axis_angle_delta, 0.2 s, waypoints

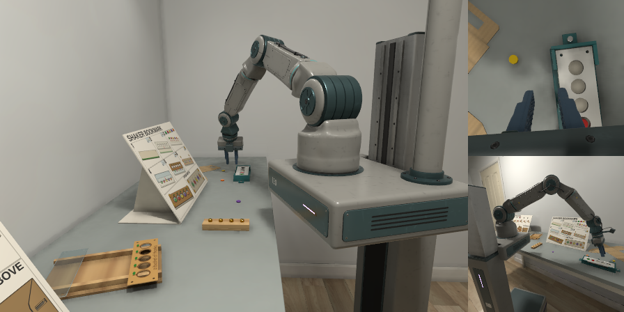R 160 -674 65, -11 -33 -94, -95 32 0, 30. Base. Camera 425 633 362, -20 -96 -20, -98 21 -3

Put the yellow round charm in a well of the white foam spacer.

position: 3.0 -5.4 -1.6; rotation: -0.18 0.08 0.98 5.0
base: 0.0 0.0 0.0
